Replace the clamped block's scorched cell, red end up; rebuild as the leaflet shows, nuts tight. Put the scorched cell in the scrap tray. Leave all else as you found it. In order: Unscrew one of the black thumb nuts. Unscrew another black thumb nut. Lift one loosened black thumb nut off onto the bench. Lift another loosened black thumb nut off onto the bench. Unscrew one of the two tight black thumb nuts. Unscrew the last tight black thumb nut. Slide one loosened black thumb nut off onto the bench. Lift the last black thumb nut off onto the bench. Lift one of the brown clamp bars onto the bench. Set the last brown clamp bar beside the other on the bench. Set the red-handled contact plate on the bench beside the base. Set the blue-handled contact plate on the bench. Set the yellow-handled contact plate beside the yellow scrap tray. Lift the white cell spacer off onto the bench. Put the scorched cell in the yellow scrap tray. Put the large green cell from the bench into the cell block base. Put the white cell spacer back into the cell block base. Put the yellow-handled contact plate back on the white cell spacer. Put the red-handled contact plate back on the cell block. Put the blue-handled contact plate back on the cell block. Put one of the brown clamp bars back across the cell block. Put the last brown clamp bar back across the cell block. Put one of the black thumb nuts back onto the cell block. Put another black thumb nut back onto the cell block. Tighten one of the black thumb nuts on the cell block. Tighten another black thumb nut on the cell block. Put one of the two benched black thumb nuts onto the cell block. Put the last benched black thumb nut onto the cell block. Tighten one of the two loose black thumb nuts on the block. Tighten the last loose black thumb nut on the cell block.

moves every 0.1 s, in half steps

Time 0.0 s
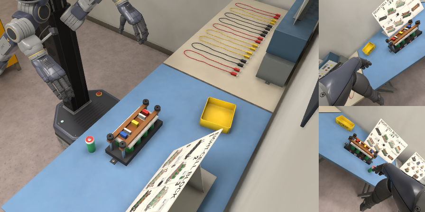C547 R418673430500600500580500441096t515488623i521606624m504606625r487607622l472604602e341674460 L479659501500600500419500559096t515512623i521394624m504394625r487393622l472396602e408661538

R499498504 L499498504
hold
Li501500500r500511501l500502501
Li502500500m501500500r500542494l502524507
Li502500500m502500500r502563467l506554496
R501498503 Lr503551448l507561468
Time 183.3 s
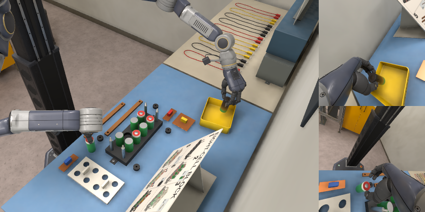C547 R447698395500600500464500593042t515518624i524575625m506576626r490540567l478539559e386643355 L583692441500600500452500588024t515472624i524434625m506433626r490457556l478459551e517620516

R496500499
hold
L497496501498500499500
R497500501 L494498500
R498504499 L481502499501500496500
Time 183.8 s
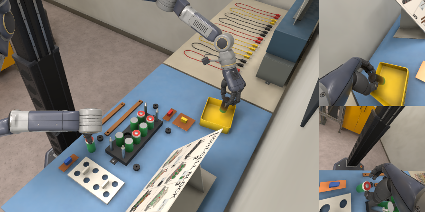C547 R447698394500600500464500593042t515518624i524575625m506576626r490540567l478539559e386643355 L582692441500600499452501588024t515472624i524434625m506433626r490457556l478459551e517620517

R499510497 L471508498502500494500
R496514499 L475516497502500494500
R496516500 L482524497
R498516499 L489530500
R500516500 L496534500
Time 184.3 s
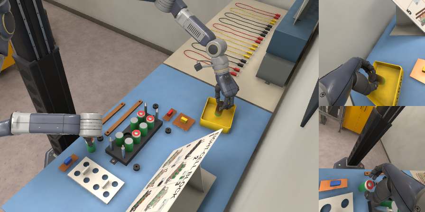C547 R447703394500600500465500593042t515518624i524575625m506576626r490540567l478539559e386644356 L578699441503600501452501588024t515472624i524434625m506433626r490457556l478459551e516622519

R500514500 L497532501
R497510501 L497528501e497516486
R497508501 L498516499e499508487
R497504501 L498504499e499504491
R497502501 Le500502496
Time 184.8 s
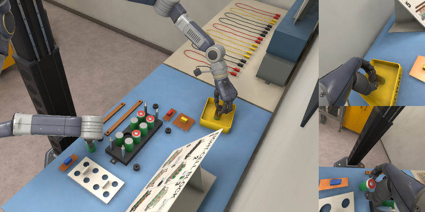C547 R447705394500600500464500593042t515518624i524575625m506576626r490540567l478539559e386645357 L578704440503600501452501588024t515472624i524434625m506433626r490457556l478459551e515626517

L497498501
hold
Lm500511496
hold
hold
L497498503
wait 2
Rt500501500i500499500m500499500 L497500501t503480494i498511497
Rt500505500i500495500m500494500 Lt501490498i499505499m500505498
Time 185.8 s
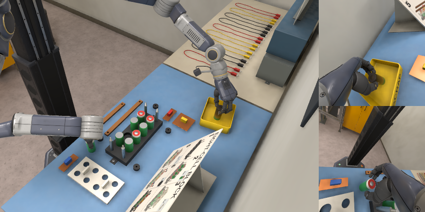C547 R447705394500600500464500593042t515518624i524575625m506575626r490540567l478539559e386645357 L578705441503600501452501588024t515472624i525434625m506433626r490457556l478459551e515626517

Lt500501500i500499500m500499500
Rt500505500i500495500m500494500 Lt500502500i500498500m500498500
Rt500504500i500495500m500494500 Lt500502500i500497500m500497500
Rt500504500i500495500m500494500 Lt500503500i500497500m500496500
Rt500504500i500495500m500499500 Lt500507500i500493500m500493500r500502502l500501502
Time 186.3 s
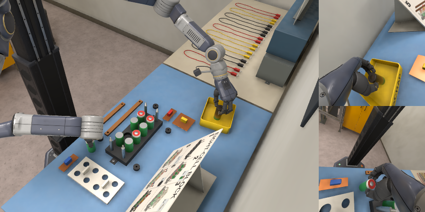C547 R447705394500600500464500593027t515524625i524567626m506567626r490540567l478539559e386645357 L578705441503600501452501588032t515476624i525430626m506429626r490457556l478459551e515626517

Rt500499500i500494500m500500499 Li499494500r500501504l500501503
Rt500506498i500497499m500495498r500500499 Lm500497500r500502507l501502506
Rt501515496i499494498m500491497r500500497l501500498 Ll500500504
Rt502518496 Lr500500504l500500502
Ri499494498r500500497l501500497 Lr500500502l500500502
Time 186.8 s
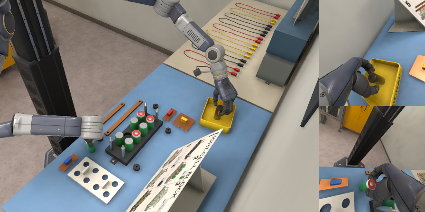C547 R447705394500600500464500593025t515526624i524565625m506566625r490540564l479540557e386645357 L578705441503600501452501588042t515482624i524425626m506424626r490459563l478460556e515626517

Rt501516496m500492497r500500497 Lr500500502
Ri499493498r500500497l500500498 L497494501
Rt501516496m499491497r500500497l500500498 L497488501r500500502l500500501
Ri498492498r500500497l500500498 L497480501r500501501l501500501
Rt501517496l500501498 L497476501m500500499r500501501
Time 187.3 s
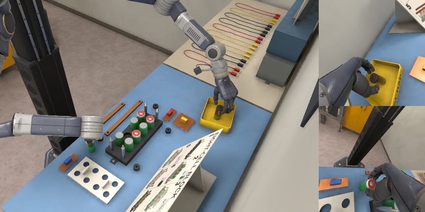C547 R447705394500600500464500593024t516526624i524565625m506566625r490540560l479540554e386645357 L578702441503600501452501588043t515482624i524425626m506424626r490459566l479460559e515625518

Rt501517495r500501497l500501498 L492474499500504500500l501500501
Rt501518495m500491497l500501498 L484476498500512500500
R497496501l500501498 L470480495500524500500
R497492501i499491497m500490496r500501499 L454484491500536500500e497500507
R500478500t501519494l500501499 L438488488501548503500
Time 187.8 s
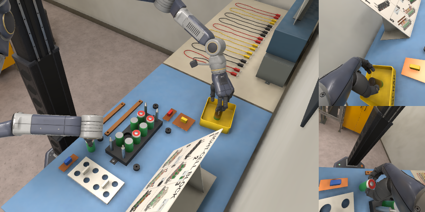C547 R447704394500600500464500593024t516526624i524565625m506566625r490541557l478541551e386645357 L570697439504600500473501596043t515482624i524425626m506424625r490460566l479460559e515623521

R500458500m500489496r499501499 L426492485501558503500
R511434506 L419498483501564503500
R527412514t501521494i499490497r499502499e538470478 L417500482501568503500e501510479
R555414525e571466482 L419510483500568504500e503510469
R584436538e603470494 L425522485500564504500e499512461
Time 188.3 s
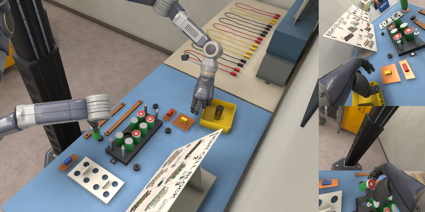C547 R456685398500600500464500593024t516526624i524565625m506566626r489543556l478542551e394639353 L549698434501600500534500594043t515482624i524425626m506424625r490460566l479460559e515627518

R603464545e615476511 L438534488499550502500
R607488546e615480524 L458542493500534500500
R589502542 L472540496499522502500
R563508530 L485532499
R534508517 L491520501500504500500
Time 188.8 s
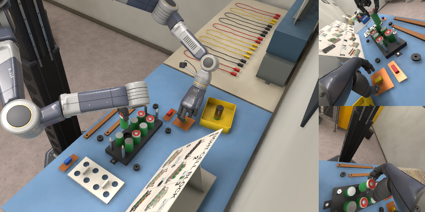C547 R480683408499600500464500593024t515526624i524565625m506566626r489543556l478542551e421634359 L540708432500600499555501583043t515482624i524425626m506424625r490460566l479460559e513632510

R511506506 L496508500
R500502500 L496502500
hold
hold
R497500501
R497510501501500498500
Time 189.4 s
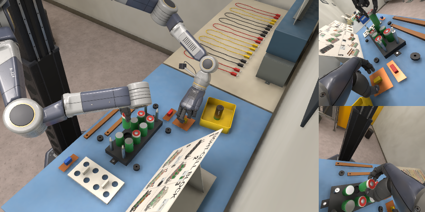C547 R481684408500600500464500593024t515526624i524565625m506566626r489543556l478542551e422634360 L540709432500600499556501583043t515482624i524425626m506424625r490460566l479460559e513633510

R496522499
R496532499501500498500t500521494m500488495
R498538499 L498498499
R498542499e502510507
R497540501e504508508
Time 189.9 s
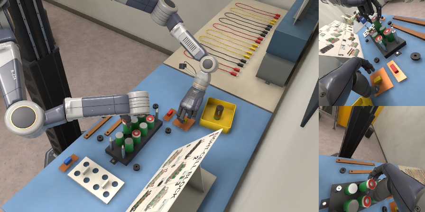C547 R481694408501600501464500593024t515526624i524565625m506566625r489543556l478542551e421638361 L540709432500600499556501583043t515482624i524425626m506424625r490460566l479460559e513633509

R497532501
R497524501
R497518501
R497518501
R498518499
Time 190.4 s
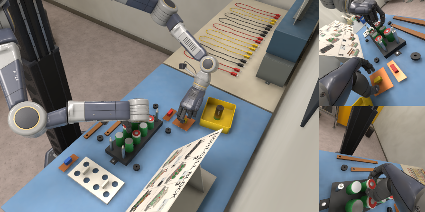C547 R481701408501600501465500594024t515526624i524565625m506566625r489543556l478542551e421640363 L540709432500600499556501583043t515482624i524425626m506424625r490460566l479460559e513633509

R498514499
R497508501
R497504501
hold
hold
R497502501t501511498i499495499m500494498 L497498501
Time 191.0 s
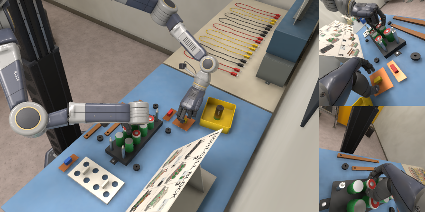C547 R481703408501600501464500593024t515526624i524565625m506566625r489543556l478542551e421641364 L540709432500600499556501583043t515482624i524425626m506424625r490460566l479460559e513633509

Rt500501500i500500501m500499500
Rt500499500i500502500m500502500
Rt500498500i500503500m500503500
Rt500497500i500504500m500504500
Rt500493500i500508500m500508500r500499502l500499501
Rt500495500r501496504l501497503
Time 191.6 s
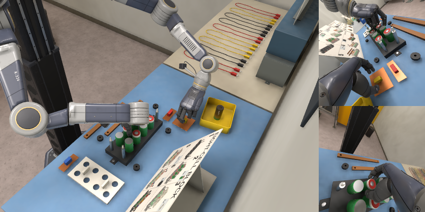C547 R481704408501600501464500593038t515520625i524572625m506573626r490542557l478541551e421641364 L540709432500600499556501583043t515482624i524425626m506424625r490460566l479460559e513633509

Rr500499505l500499504
Ri499502500r500499503l500499503
R498498499r500501505l501499505
hold
Rl501500504
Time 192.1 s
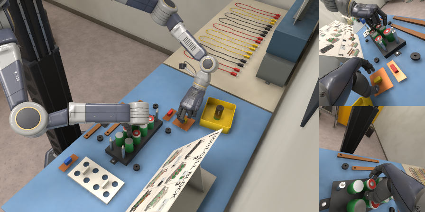C547 R481704408501600501464500593042t515518625i523575625m506576626r490541564l479539558e421641364 L540709432500600499556501583043t515482624i524425626m506424625r490460566l479460559e513633510

R497496501r500500502l500500502
R497490501
R498482499r500499501
R498476499r500499501
R496480500
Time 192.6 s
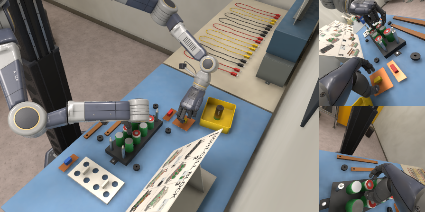C547 R481700408501600501464500593042t515518625i523575625m506576626r490540566l479539560e421640363 L540709432500600499556501583043t515482624i524425626m506424625r490460566l479460559e513633510

R496490500
hold
hold
R496480494500504500500t500496500i500504500m500504500
R489462483500510500500t500488500i500513500m500512500e484484479
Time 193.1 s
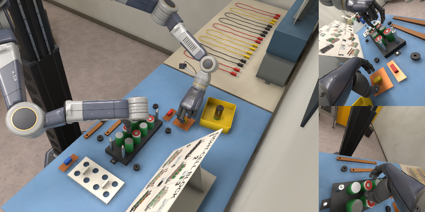C547 R480696407501600501467500594046t515516625i523577625m506578626r490540566l479539560e420640362 L540709432500600499556501583043t515482624i524425626m506424625r490460566l479460559e513633510

R476458457500524500500t500480500i500520500m500520500
R461464432500540500500t501476499i500524499m500524500
R451474413502552501500t501481498i500518498m500519499
R447486401502558501500e388510480
R446500399499560502500e388510492
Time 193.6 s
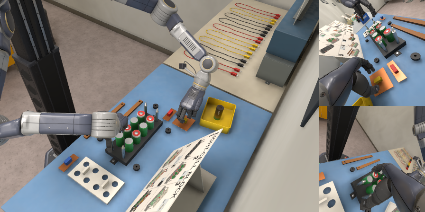C547 R469690385501600501510499599096t515489623i524605624m506606625r490540566l479539560e397640354 L540709432500600499556501583043t515482624i524425626m506424625r490460566l479460559e513633510

R445512401499560502500i500501500m500501500e397514506
R449532408499556502500e411520520
R455554419499550502500e432526528
R467572441499536502500e459528530
R480580463500522500500e482526525
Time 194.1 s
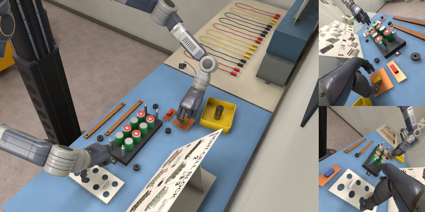C547 R458703364500600501553499585096t515488623i524606624m506606625r490540566l479539560e374647360 L540709432500600499556501583043t515482624i524425626m506424625r490460566l479460559e513633509

R490568481498512499500
R496550494
R497526501
R499510502
hold
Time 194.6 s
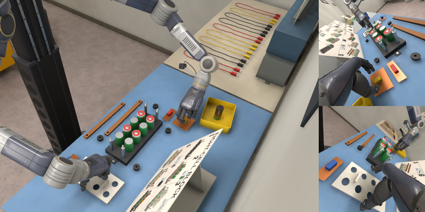C547 R457713362500600500556500583096t515488623i524606624m506606625r490540566l479539560e374650364 L540709432500600499556501583043t515482624i524425626m506424625r490460566l479460559e513633509

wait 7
R499498504
hold
R497498501
hold
hold
R497508501
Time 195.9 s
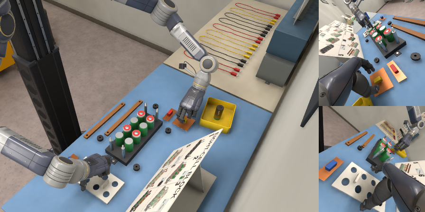C547 R457713362500600500555500583096t515488623i524606624m506606625r490540566l479539560e374650364 L540709432500600499556501583043t515482624i524425626m506424625r490460566l479460559e513633509

R495518502
R495522502
R497520501
R499514502
hold
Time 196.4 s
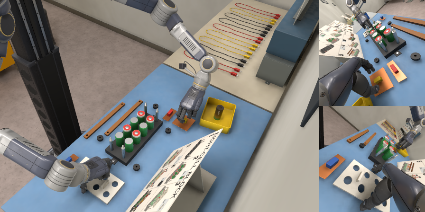C547 R456718362500600500555500583096t515488623i524606624m506606625r490540566l479539560e375652365 L540709432500600499556501583043t515482624i524425626m506424625r490460566l479460559e513633509

R497502501
hold
hold
hold
R499498502
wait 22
Rt500509501i500492501m500495500
R498500499t500510501i500491501
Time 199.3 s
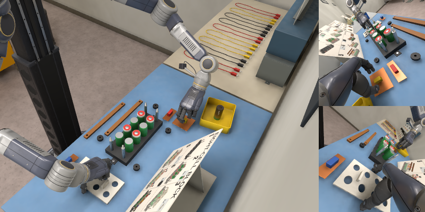C547 R456718362500600500555500583096t515490623i524603625m506605625r490540566l479539560e375652365 L540709432500600499556501583043t515482624i524425626m506424625r490460566l479460559e513633509

R496500499t500509501i500492501m500495500
Rt499501501i500499501m500494501
hold
Rm500494501
R497500501499500502500t501512502i500495501m500498500r500500499l500500499
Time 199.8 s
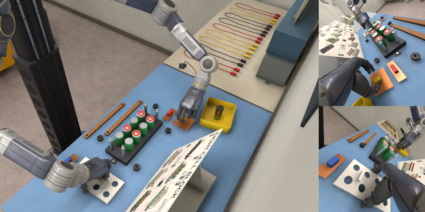C547 R456718362501600500555500583092t515493624i524600625m506600626r490540566l479539560e375652365 L540709432500600499556501583043t515482624i524425626m506424625r490460566l479460559e513633509

Rt501521502i500491501m500494500r500500497l501500498
Rt501528501i499487501m500490500l501500497
Rt501525501m500488501r500500497
R499496502i499486502r500500497l501501497
R499490502r500500497
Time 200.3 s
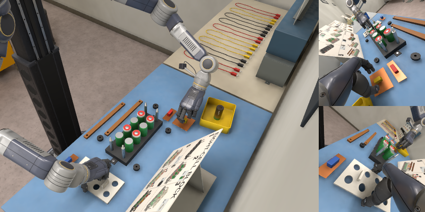C547 R456718362500600500555500583089t515497625i524600625m506600625r490540562l479539556e375652365 L540709432500600499556501583043t515482624i524425626m506424625r490460566l479460559e513633509

R499472502m500488500r500500497l500500498
R500454504500504500500r500500497l500500498e492484488
R505430510500510500500e486480486
R510410519500516500500r500501498l500501498e483482489
R523404536500534500500e482492497
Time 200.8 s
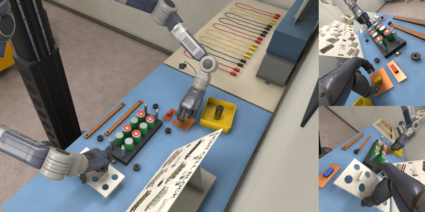C547 R457706363500600500560500580089t515496625i524600625m506600625r490540559l479540553e371648363 L540709432500600499556501583043t515482624i524425626m506424625r490460566l479460559e513633509

R537410556500552500500
R549432576500566500500t500524501r499501499l500501499e500536534
R555454587502576501500e527572572
R558474590502582501500e543578584
R559488588500584500500m500489500r500501499l500501499e552564577
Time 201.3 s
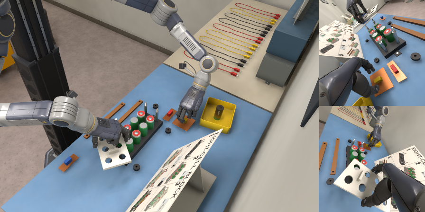C547 R471687383499600500596501527089t515496624i524599625m506600625r490542557l478541551e374660376 L540709432500600499556501583043t515482624i524425626m506424625r490460566l479460559e513633509

R553494582499576497500
R544498570499564497500
R539500562500556500500
R538506559500556500500
R539520562500558500500e580498509
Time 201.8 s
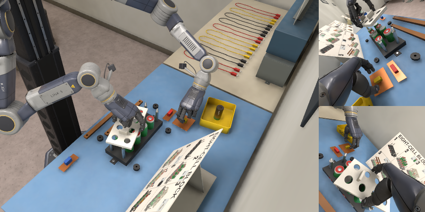C547 R484687402500600500594500466089t515496624i524599625m506600625r490542556l478542551e391669389 L540709432500600499556501583043t515482624i524425626m506424625r490460566l479460559e513633509

R535534556500552500500
R522540534498530499500
R506540513498510499500
R497524503501502498500
R496508500
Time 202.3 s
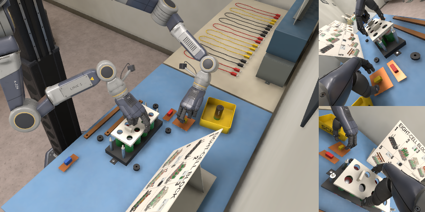C547 R489696410500600500582500443089t515496624i524599625m506600625r490542556l478542551e399669392 L540709432500600499556501583043t515482624i524425626m506424625r490460566l479460559e513633509

hold
hold
hold
hold
R496498499
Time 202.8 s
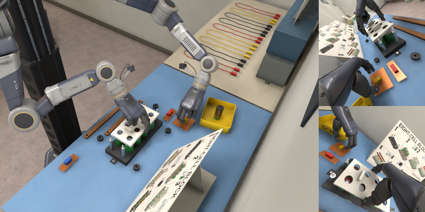C547 R489697410500600500583500444089t515496624i524599625m506600625r490542556l478542551e399669392 L540709432500600499556501583043t515482624i524425626m506424625r490460566l479460559e513633509

hold
hold
R496500500497500501500 Lt500498500i500502500m500501500
R494502500497502503500 L498500499t500495500i500506500m500504500
R496506500497502503500 L498510499502500501500
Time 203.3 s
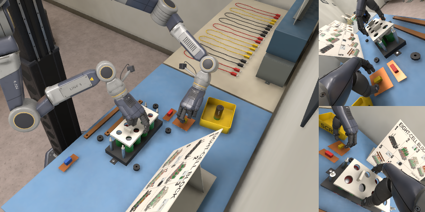C547 R489697410499600499582500443089t515496624i524599625m506600625r490542556l478542551e399669392 L540709432500600499556501583039t515480624i524427626m506426625r490460566l479460559e513633509

R496512500 L496522500503502499500t500496500m500504500
R496514500498500499500 L496528500i500502500m500501500
R497514501 L498526499500500500500t500491498i499505499m500504499r500500498l500500499
R498510499 L498516499t500498500i500502500m500501500r500499500l500501500
R498504499 L496506500t500491498i500504499m500505499r500500498l500500499
